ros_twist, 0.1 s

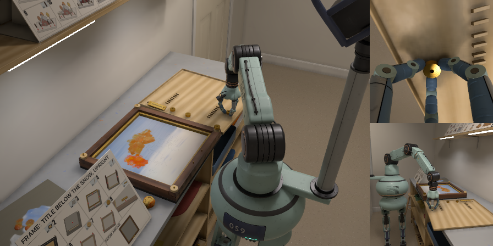R -602 -294 20, 0 0 -100, -76 -65 0, 23, tips 0 -19 146, 17 10 147, -16 9 147. Base. Camera 953 181 1110, -74 -34 -59, -43 90 1

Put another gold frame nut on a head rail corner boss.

twist: {linear: {x: 0.000, y: 0.000, z: 0.000}, angular: {x: 0.00, y: 0.00, z: 0.00}}
gripper: {position: 0.006}
thumb: {thumb_x: 0.000, thumb_y: 0.016, thumb_z: -0.010}
index: {index_x: -0.021, index_y: -0.010, index_z: -0.015}
middle: {middle_x: 0.018, middle_y: -0.011, middle_z: -0.014}
cmd_vel: {linear: {x: 0.000, y: 0.000}, angular: {z: 0.00}}
